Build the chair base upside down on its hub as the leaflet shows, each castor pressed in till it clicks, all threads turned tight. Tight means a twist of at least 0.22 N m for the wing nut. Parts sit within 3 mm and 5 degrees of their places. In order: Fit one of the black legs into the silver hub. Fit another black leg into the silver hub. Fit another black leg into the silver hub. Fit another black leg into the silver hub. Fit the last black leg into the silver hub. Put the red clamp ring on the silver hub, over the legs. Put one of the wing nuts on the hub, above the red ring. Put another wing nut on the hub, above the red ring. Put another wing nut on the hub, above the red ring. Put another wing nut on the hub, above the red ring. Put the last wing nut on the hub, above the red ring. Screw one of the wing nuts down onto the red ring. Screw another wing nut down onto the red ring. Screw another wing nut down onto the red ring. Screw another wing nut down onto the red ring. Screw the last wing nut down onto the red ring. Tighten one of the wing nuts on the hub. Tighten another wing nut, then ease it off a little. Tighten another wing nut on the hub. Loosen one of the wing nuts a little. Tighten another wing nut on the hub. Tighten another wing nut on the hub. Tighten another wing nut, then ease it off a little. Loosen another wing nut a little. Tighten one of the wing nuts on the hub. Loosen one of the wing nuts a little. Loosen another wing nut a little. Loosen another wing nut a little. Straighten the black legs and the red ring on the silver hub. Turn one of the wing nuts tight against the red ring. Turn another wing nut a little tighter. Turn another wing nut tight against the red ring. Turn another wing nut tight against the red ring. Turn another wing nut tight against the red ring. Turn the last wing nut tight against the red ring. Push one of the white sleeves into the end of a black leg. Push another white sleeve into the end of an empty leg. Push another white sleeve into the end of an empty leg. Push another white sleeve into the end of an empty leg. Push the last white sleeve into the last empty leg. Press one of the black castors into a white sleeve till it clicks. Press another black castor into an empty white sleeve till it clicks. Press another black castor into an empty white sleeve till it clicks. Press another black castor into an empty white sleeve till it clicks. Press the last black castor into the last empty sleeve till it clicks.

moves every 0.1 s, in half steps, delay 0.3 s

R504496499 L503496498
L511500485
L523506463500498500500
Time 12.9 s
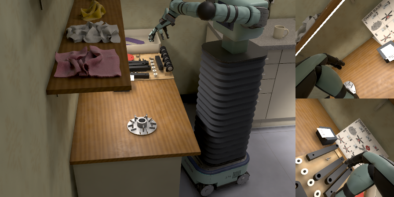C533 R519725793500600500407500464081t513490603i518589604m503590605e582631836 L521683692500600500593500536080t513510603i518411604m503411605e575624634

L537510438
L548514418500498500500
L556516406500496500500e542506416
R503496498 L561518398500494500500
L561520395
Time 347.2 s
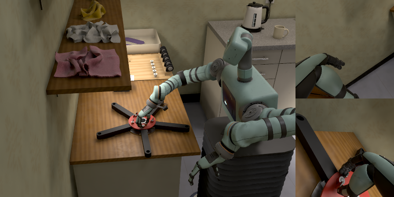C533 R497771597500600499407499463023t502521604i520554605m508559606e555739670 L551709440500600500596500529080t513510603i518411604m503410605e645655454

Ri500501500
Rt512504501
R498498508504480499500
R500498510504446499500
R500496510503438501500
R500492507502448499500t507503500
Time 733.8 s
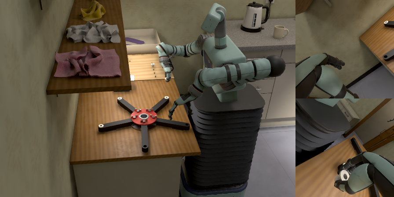C533 R534759700497600496527497404011t513526604i521549605m505550605e573741777 L539709533500600500596500528080t513510603i518411604m503410605e634655544

R526496383496466501500e419524396
R528496381496466501500e428518384
R529496383496466501500e439514379
R526496383496468501500e450508374
R526496383496468501500e462500371
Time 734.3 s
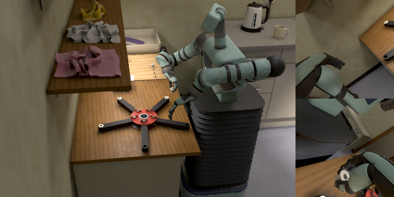C533 R541759668499600494556495417011t513526604i521549605m505550605e547748753 L539709533500600500596500528080t513510603i518411604m503410605e634655544

R529496383496466501500e477494370
R529498383496466501500e482482374
R527504384496466501500e483468380
R525512388496468501500e502472382
R525520395496470501500
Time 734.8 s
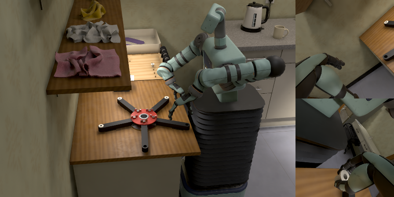C533 R548759635502600492579494440011t513526604i521549605m505550605e534749719 L539709533500600500596500528080t513510603i518411604m503410605e634655544

R524528411497474499500e519476407
R520532433498482501500e510472433
R510532462497490502500e504480463
R503530483e500488486
R502518496497498502500e499496496
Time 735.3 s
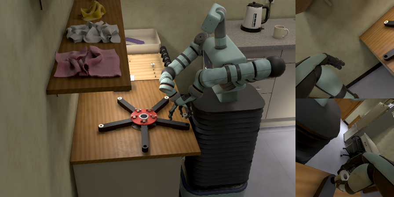C533 R555765607506600492593492464011t513526604i521549605m505550605e535741688 L539709532500600500596500528080t513510603i518411604m503410605e634655544

hold
hold
hold
hold
R501498502
R501498504
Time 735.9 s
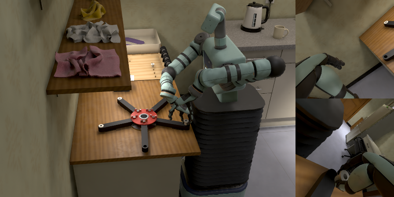C533 R555771603505599491594493468011t513526604i521549605m505550605e535738683 L539709533500600500596500528080t513510603i518411604m503410605e634655544

hold
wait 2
R505498504
R507500507e493494507
R507500510e490492510
R508500512499500498500e491494508
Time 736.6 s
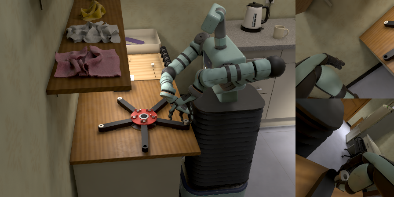C533 R555771603505599491594493468011t513526604i521549605m505550605e535738684 L539709533500600500596500528080t513510603i518411604m503410605e634655544

R508500509e491494508
R505502507e493494505
R503500505e497496502
hold
hold
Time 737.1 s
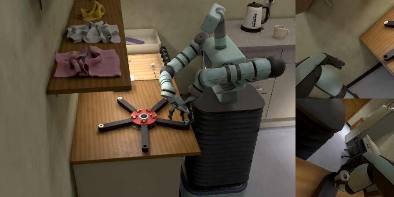C533 R557772605505599490594492468011t513526604i521549605m505550605e533737686 L539709533500600500596500528080t513510603i518411604m503410605e634655544

R503498501499500503500
R504498502501500504500
R502498503
R501500502
R501502502
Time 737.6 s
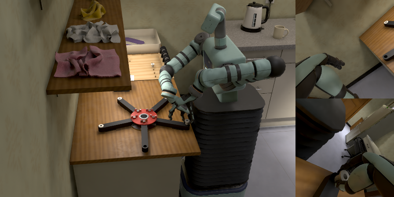C533 R557772605505599490594492468011t513526604i521549605m505550605e532736686 L539709533500600500596500528080t513510603i518411604m503410605e634655544

R501502502
R501502502
R502502503
hold
R501500502
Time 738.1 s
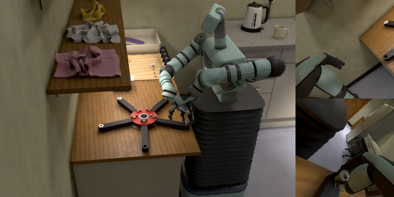C533 R557773605504600491594494468011t513526604i521549605m505550605e532736686 L539709533500600500596500528080t513510603i518411604m503410605e634655544

hold
hold
Rt501505499i499497499m500498499
Rt500499500i500499500m500499500
Ri500501500m500501500
Rt500498500i500501500m500502500
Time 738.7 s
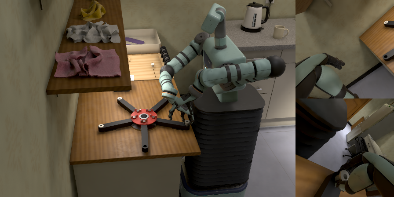C533 R557774605503600491594494468011t513526604i521549605m505550605e533736686 L539709533500600500596500528080t513510603i518411604m503410605e634655544

Rt500497500i500502500m500502500
Rt500496500i500503499m500503499
Rt500489500i500511499m500509499
Rt500482501i499514500m500513500
Rt500481500
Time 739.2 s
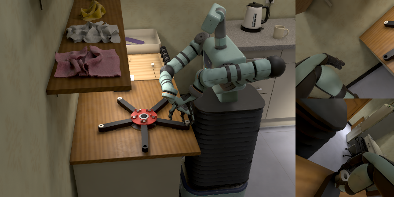C533 R557774605503600491594494468014t513525604i521552606m506553606e533736686 L539709533500600500596500528080t513510603i518411604m503410605e634655544

Rt500484500
R501500502t500488499
hold
Rt500496500
Rt500499501
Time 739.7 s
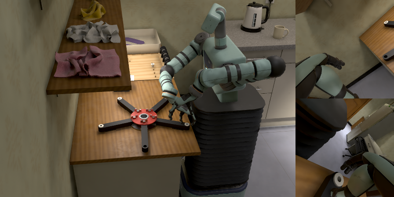C533 R558774605503600491594494468045t513508604i520566605m506566605e533736686 L539709533500600500596500528080t513510603i518411604m503410605e634655544

Rt500500501
Rt500502501
Rt500503500
Rt500504500
Rt500504500
Rt499505500
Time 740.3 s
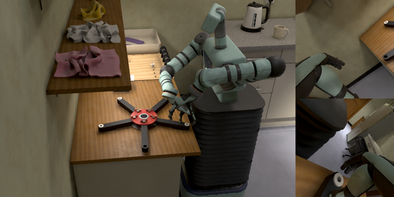C533 R557774605503600491594494468048t513505604i520566605m506566605e533736686 L539709533500600500596500528080t513510603i518411604m503410605e634655544

R502496503t499506500
R502482503t500507500
R503462501
R501442502
R502434503
R502440503
R501454502
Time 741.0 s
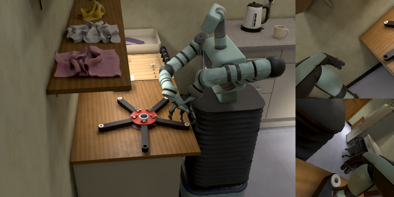C533 R557770605503600491594494468042t512512604i520566605m506566605e531734686 L539709533500600500596500528080t513510603i518411604m503410605e634655544

R501474502
hold
hold
hold
B500496500
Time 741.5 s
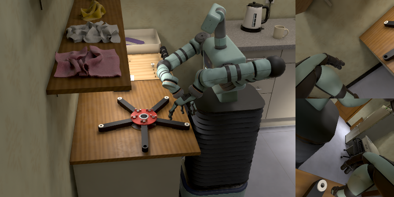C533 R557757605503600491594494468041t513513604i520566605m506566605e528727685 L539709533500600500596500528080t513510603i518411604m503410605e634655544

B500487500
B500475500
B501464500
B501455500
B500447500
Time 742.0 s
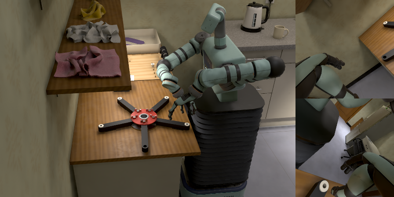C533 R557757608503600491594494468041t513513604i520566605m506566605e527727688 L539709535500600501596500528080t513510603i518411604m503410605e634655547

B500441500
B501438500
B501437500
B501437500
B501440500
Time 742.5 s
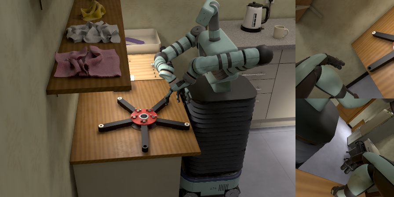C533 R554757638504599491594494468041t513513604i520566605m506566605e524727714 L535709565500600500596500528080t513510603i518411604m503410605e631655573

B501445500
B500453500
B500462500
B500472500
B500483500
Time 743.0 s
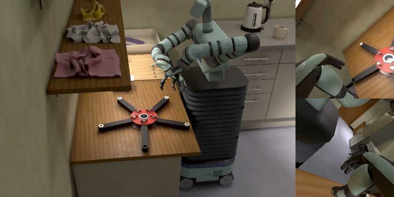C533 R550757671504599490594493468041t513513604i520566605m506566605e520727747 L531708598500600500596500528080t513510603i518411604m503410605e627655606

hold
hold
hold
hold
hold
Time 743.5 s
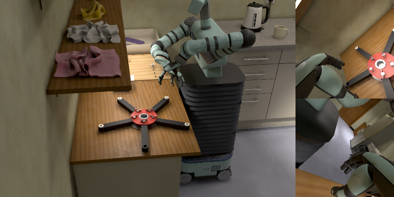C533 R549757681504599490594493468041t513513604i520566605m506566605e519727760 L530708609500600500596500528080t513510603i518411604m503410605e626655620

hold
hold
hold
R494500526500510500500
R485502556501520502500
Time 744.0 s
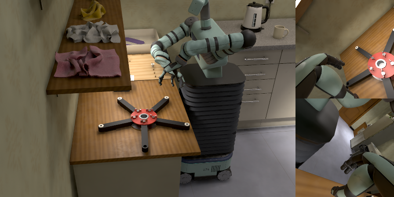C533 R549757681504599490594494468041t513513604i520566605m506566605e519727761 L530709608500600500596500528080t513510603i518411604m503410605e626655620

R477502584503528501500
R471504600502534499500
R468506612502538499500
R467506617504540499500e505512638
R467506617504540499500e519508637
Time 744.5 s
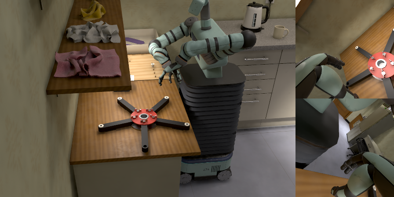C533 R545758694501600491587495452041t513513604i520566605m506566605e515729774 L530709608500600500596500528080t513510603i518411604m503410605e626655619

R465506619504542499500t500499500m500501500e530500639
R465506619506542498500e543492638
R463508620506542498500e557484633
R463506620503542498500e571476628
R465506619503542498500e583468620
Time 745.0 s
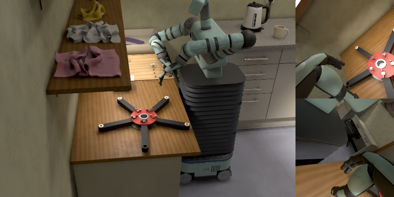C533 R535760726498600493562496422041t513512604i520566605m506566605e518732813 L530709608500600500596500528080t513510603i518411604m503410605e626655619

R465508619504542499500
R463508620504542499500
R463508620503542498500
R465508619503542498500
R465510619503542498500
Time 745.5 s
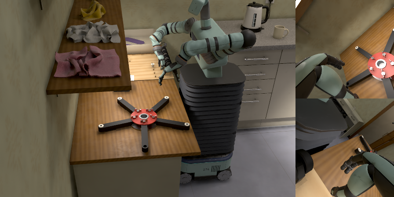C533 R524762759498600496526497404042t512512604i520566605m506567605e539724847 L530709608500600500596500528080t513510603i518411604m503410605e626655619

R466514613503540498500
R471522595503534498500
R477530576503526498500
R485534549503518501500
R493530525
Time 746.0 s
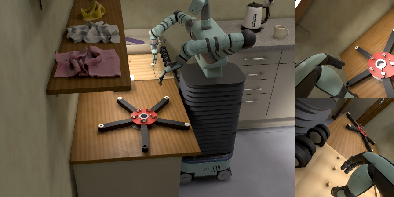C533 R515766791499600499487499401042t512512604i520566605m506567605e563705864 L530709608500600500596500528080t513510603i518411604m503410605e626655619

R500518510
R504504502500502500500
hold
R502496499
R502498499
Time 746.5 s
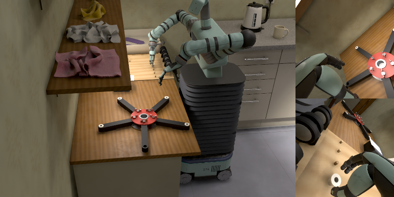C533 R512773800500600500476500403042t512512604i520566605m506567605e568704865 L530709608500600500596500528080t513510603i518411604m503410605e626655619

R502504499
R502510499503500501500
R501514502
R503516501
R503516501
R502514499
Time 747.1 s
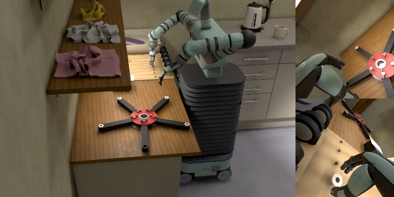C533 R512775800500600500476500403042t512512604i520566605m506567605e568705865 L530709608500600500596500528080t513510603i518411604m503410605e626655619

R502510499
R503506501
hold
hold
R500498500t500503500i500497500m500497500
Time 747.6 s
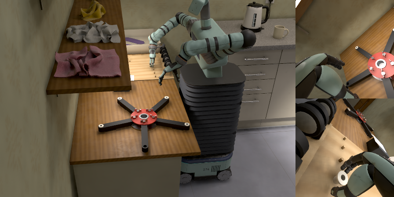C533 R512779800500600501476501403042t512512604i520566605m506567605e568709865 L530709608500600500596500528080t513510603i518411604m503410605e626655619

Rt500505500i500495500m500495500
Rt500505500i500495500m500495500
Rt500504500i500495500m500495500
Rt500504500i500495500m500495500
Rt500504500i500495500m500495500
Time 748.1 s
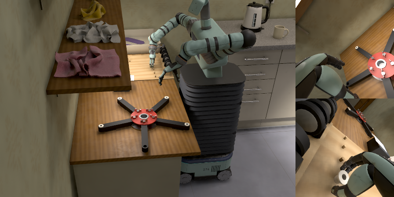C533 R512780800500600501476501403037t513514604i520564605m506564605e568709865 L530709608500600500596500528080t513510603i518411604m503410605e626655619

Rt500504500i500495500m500495500
Rt500504500i500495500m500495500
Rt500504500i500494500m500495500
Rt500504500i500494500m500495500
Rt500504500i500494500m500495500
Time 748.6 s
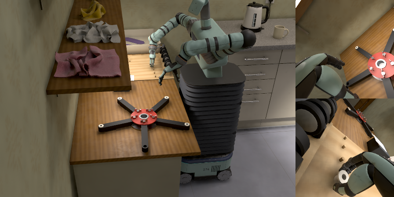C533 R512780800500600501476501403022t513521604i520555606m506556605e568709865 L530709608500600500596500528080t513510603i518411604m503410605e626655619

Rt500504500i500494500m500495500
Rt500499500i500499500
Rt500505499i499496499m500498499
Rt501510497i499495497m500497497
Rt501512497i499494498
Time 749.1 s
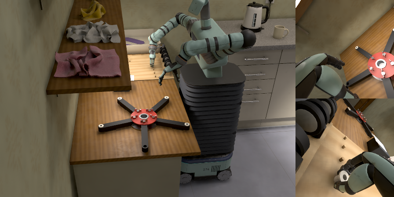C533 R511780800500600501476501403013t513524605i521549607m506549606e568709865 L530709608500600500596500528080t513510603i518411604m503410605e626655619

Rt501508498i499495498m499497498
R503494501
R503490501
R503486501
R503482501
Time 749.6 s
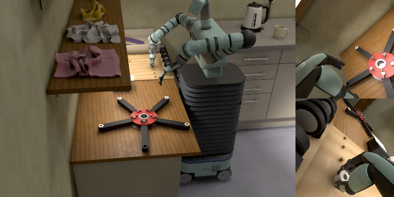C533 R512780800500600501476501403011t513525604i521549606m505549605e568709865 L530709608500600500596500528080t513510603i518411604m503410605e626655619

R503466501
R502448499t501508498
R502432499
R502422499t501509498i499494498m500496499
R502424499t501510497
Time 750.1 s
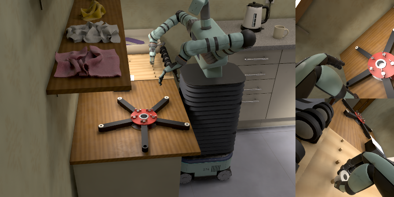C533 R512774800500600501476501403011t513525604i520549606m505549605e568705865 L530709608500600500596500528080t513510603i518411604m503410605e626655619

R502432499
R503446501i498493498m500495498
R501460502
R501478502
hold
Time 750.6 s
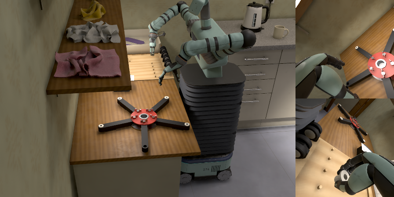C533 R512755799500600501476501403011t513526604i521548606m505549605e569687864 L530709608500600500596500528080t513510603i518411604m503410605e626655619

hold
hold
R503496501
B500502500
B500508500
B500516500
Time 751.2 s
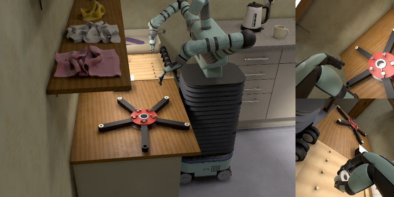C533 R512751800500600501476501403011t512525604i520548606m505549605e569680863 L530709608500600500596500528080t513510603i518411604m503410605e626655619

B500525500
B500534500
B500542500
B500548500
B500554500
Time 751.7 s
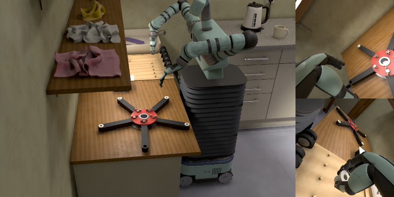C533 R513751792500600500476500403011t512525604i520548606m505549605e570679856 L531708600500600499596500528080t513510603i518411604m503410605e626655612

B500559500
B500563500
B500565500
B500567500
B500568500
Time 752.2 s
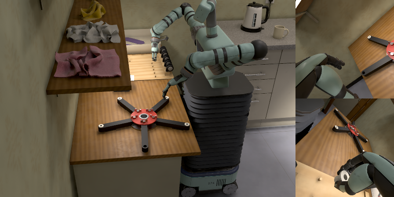C533 R516751762500600501476501403011t512525604i520548606m505549605e572680828 L534708570500600500596500528080t513510603i518411604m503410605e629655585

B500568500
B500566500
B500563500
B499558500
B499554500
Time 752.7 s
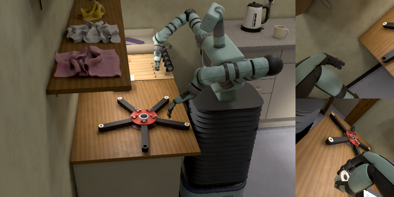C533 R519751724500600501476501403011t512525604i520548606m505549605e576680791 L538709532500600500596500528080t513510603i518411604m503410605e633655548

B500548500
B500541500
B500533500
B500525500
B500517500
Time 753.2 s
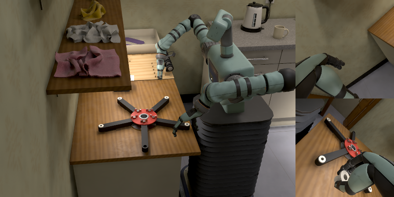C533 R523751694500600501476501403011t512525604i520548606m505549605e580679759 L542709502500600500596500528080t513510603i518411604m503410605e636655516

B500508500
hold
hold
hold
hold
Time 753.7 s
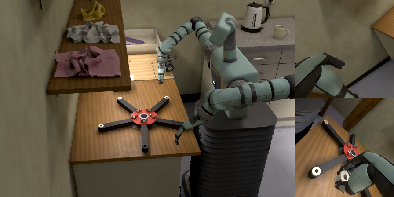C533 R524751684500600501476501403011t512525604i520548606m505549605e581680747 L543709492500600500596500528080t513510603i518411604m503410605e638655504

hold
R499498477
R493500451
R486502430499500503500
R482504413498500504500
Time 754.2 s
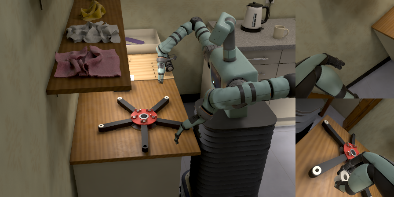C533 R524751684500600501476501403011t512525604i520548606m505549605e581679747 L542709492500600500596500528080t513510603i518411604m503410605e638655504

R479504398498500504500
R479502388498500504500
R480502385498500504500
R479504388496500505500
R480504390
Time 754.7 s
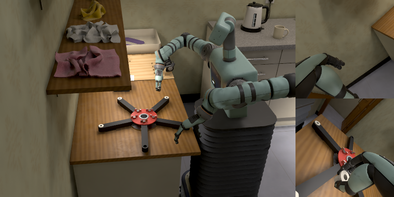C533 R519753661498600500476500403011t512525604i520548606m505549605e566706745 L542709493500600500596500528080t513510603i518411604m503410605e638655504

R481504392498502504500t502510497i498492497m500496498
R479504391498502504500e434542404
R479504391496500505500
R480504390496500505500
R479506391
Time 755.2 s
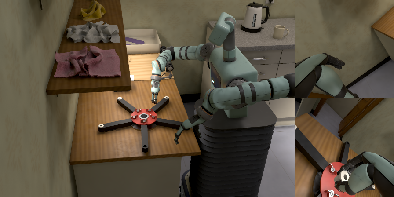C533 R513755632495600499476498403011t513525604i520548606m505549605e541721724 L542709493500600500596500528080t513510603i518411604m503410605e638655504

R479506391498500504500
R480506393496500505500
R478504394
R478506394496500505500
R478514394
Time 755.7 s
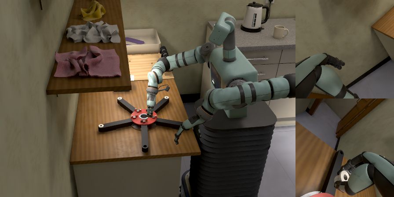C533 R505757597492600498476496403011t513525604i520548606m505548605e527727695 L542709492500600500596500528080t513510603i518411604m503410605e638655504

R480524400496502505500
R483536419
R486546441495500503500
R492544467
R496538491
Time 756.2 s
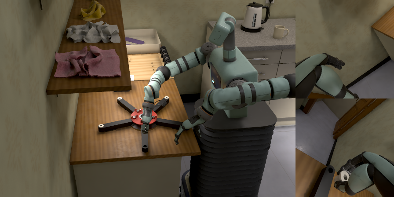C533 R499762568489599497476495403011t513525604i520548606m505548605e525727665 L542709492500600500596500528080t513510603i518411604m503410605e638655504

R498522501
hold
hold
hold
R504500499
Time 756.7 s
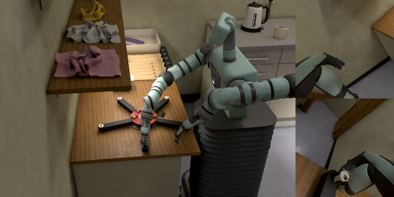C533 R497771561488599496477493403011t513525604i520548606m505548605e529731655 L542709492500600500596500528080t513510603i518411604m503410605e638655504

R507502495
R508502494499500503500
R507500495t500510497i499493497m500497499
R504498499
hold
hold
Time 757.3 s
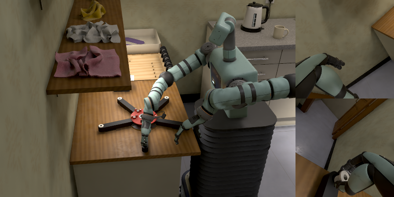C533 R498772560487599495477492403011t513525604i520548606m505548605e530731655 L542709492500600500596500528080t513510603i518411604m503410605e638655504

R504498502498500501500
R504498502497500502500
hold
R501500502t502511498
R501502502
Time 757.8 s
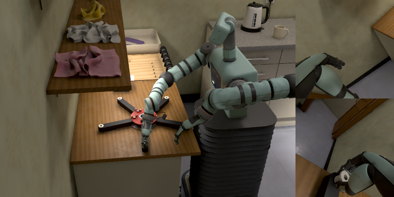C533 R499772559486599495477492403011t512525604i520547605m505549605e530732655 L542709492500600500596500528080t513510603i518411604m503410605e638655504

R502504503
R502502503
R502500503
R501500502
R501500502
